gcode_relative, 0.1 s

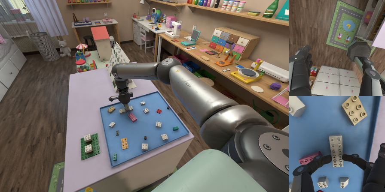R 657 -217 35, 0 1 -100, 99 -15 0, 23, tips 0 -21 128, 23 103 129, 0 19 131, -23 102 129. L 421 557 331, 0 0 -100, 0 -100 0, 126, tips 0 76 145, 23 -74 147, 0 -74 147, -23 -74 147. Base. Head -32 43. Camera 126 -42 675, 62 -38 -69, -52 -85 0

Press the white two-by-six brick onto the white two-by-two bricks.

T1 G91 G1 X0.1 Y-0.5 Z-1.9 A0.0 B0.0 C0.0 S22.5
